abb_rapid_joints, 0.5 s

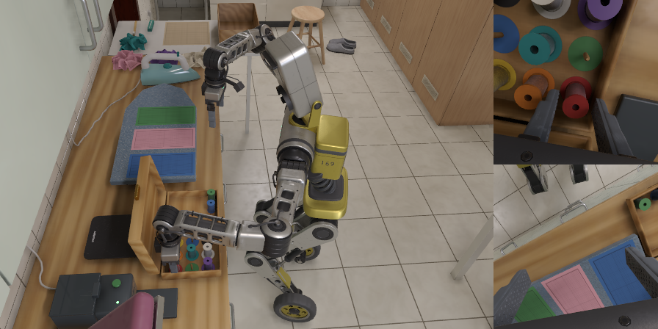R joints 142 1 -100 73 -37 98 -109, 336 59 260, 0 0 -100, 0 100 0, 110. L joints -2 101 5 90 101 -93 16, 359 528 48, 0 0 -100, -26 97 0, 40. Torso joints 306. Base. Camera 51 1153 1128, 11 -70 -70, -98 -18 3
T_ROB_R: MoveAbsJ [142.4,0.6,-100.0,73.0,-37.5,97.9,-108.6], vmax, fine, tool0;
T_ROB_R: g_MoveTo 110.0;
T_ROB_L: MoveAbsJ [-2.4,101.1,5.4,90.1,101.1,-93.1,16.1], vmax, fine, tool0;
T_ROB_L: g_MoveTo 39.5;
Set_torso [306.4];
Set_base [0.0,0.0,0.0];

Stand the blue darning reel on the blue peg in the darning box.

T_ROB_L: MoveAbsJ [0.5,103.7,7.2,93.4,104.2,-96.8,20.0], vmax, fine, tool0;
